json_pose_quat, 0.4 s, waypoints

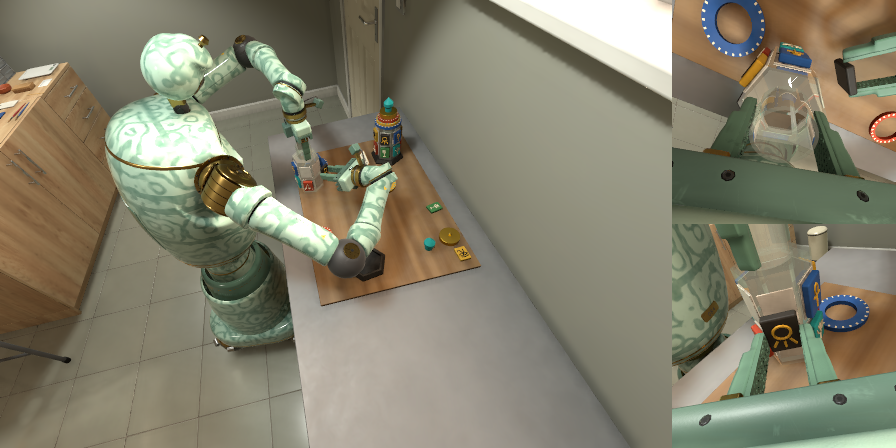R 413 -155 109, -33 90 -30, 94 34 -1, 31. L 384 -75 168, 0 0 -100, -19 -98 0, 52. Base. Camera 45 -826 787, 30 55 -78, 80 -59 -11
{"right": {"position": [0.413, -0.155, 0.109], "rotation": [0.485, -0.465, -0.660, -0.336], "gripper": 0.031}, "left": {"position": [0.384, -0.075, 0.168], "rotation": [0.000, -0.995, 0.097, 0.000], "gripper": 0.052}, "base": [0.000, 0.000, 0.000]}

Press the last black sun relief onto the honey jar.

{"right": {"position": [0.405, -0.134, 0.109], "rotation": [0.493, -0.461, -0.651, -0.348], "gripper": 0.000}, "left": {"position": [0.384, -0.075, 0.163], "rotation": [0.005, -0.995, 0.096, 0.001], "gripper": 0.042}}
